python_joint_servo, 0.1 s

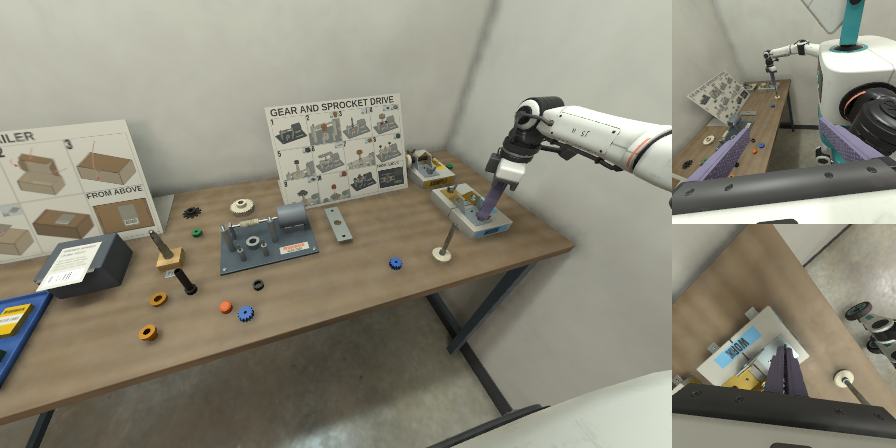R joints 90 60 -97 53 -86 85 131, 514 -558 923, 0 0 -100, -67 74 0, 3. L joints 98 119 -62 124 -17 87 -53, 223 280 1244, 22 -86 -45, -97 -24 -2, 128. Torso joints 387. Base. Head -17 43. Camera 149 -25 1361, 69 -22 -69, -30 -95 0
right.servo_j([1.569, 1.054, -1.687, 0.929, -1.497, 1.477, 2.282])
right.gripper.move(0.003)
left.servo_j([1.714, 2.084, -1.079, 2.157, -0.290, 1.518, -0.931])
left.gripper.move(0.128)
torso.move(0.387)
base.move(0.000, 0.000, 0.000)
head.move(-0.302, 0.757)

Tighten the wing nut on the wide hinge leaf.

right.servo_j([1.568, 1.054, -1.685, 0.932, -1.503, 1.479, 2.483])
right.gripper.move(0.043)
